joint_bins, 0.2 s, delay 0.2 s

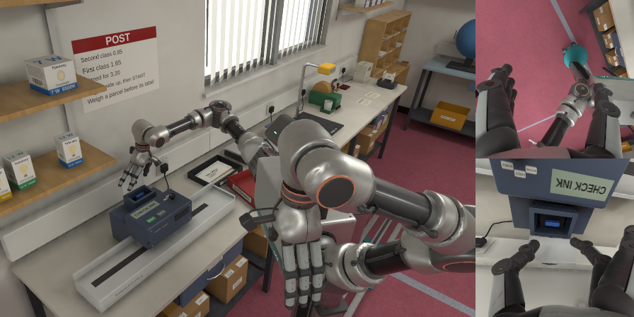R joints 123 77 -122 113 89 -83 -17, 529 -529 1166, 13 -7 -99, 62 78 3, 50, tips 0 -34 145, 23 102 129, 0 33 147, -23 103 129. L joints 22 146 4 89 -33 115 -87, 266 405 1584, 0 0 -100, 0 -100 0, 126, tips 0 76 145, 23 -74 147, 0 -74 147, -23 -74 147. Torso joints 837. Base. Camera 491 822 2079, -24 -82 -52, -97 24 6

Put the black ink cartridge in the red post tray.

124 128 127 128 125 131 132 101 128 128 128 128 128 128 128 128 128 128 128 128 128 128 128 128 128 128 128 255 128 128 128 128 128 128 128 128 128 128 128 128 128 128 128 128
